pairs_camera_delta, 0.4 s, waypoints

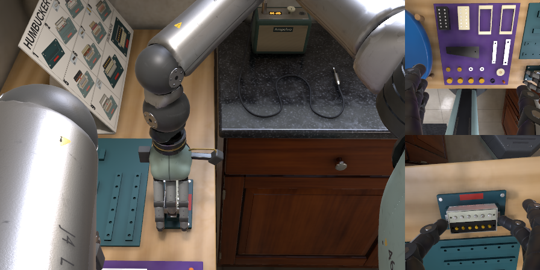R -58 113 868, 0 67 74, 0 74 -67, 73, tips 0 -46 144, 23 78 145, 0 45 146, -23 78 145. L -153 194 513, 1 66 75, 10 -75 66, 126, tips 0 76 145, 23 -74 147, 0 -74 147, -23 -74 147. Base. Camera 769, 0 -66 -75

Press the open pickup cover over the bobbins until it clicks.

R: position x=+6 y=-30 z=-36 grip=+19 thumb thumb_x=+0 thumb_y=-12 thumb_z=+1 index index_x=+0 index_y=+19 index_z=-11 middle middle_x=+0 middle_y=+10 middle_z=+1 ring ring_x=+0 ring_y=+21 ring_z=-13 | L: position x=+0 y=+0 z=+0 | base forward=+0 left=+0 turn_left=+0.0
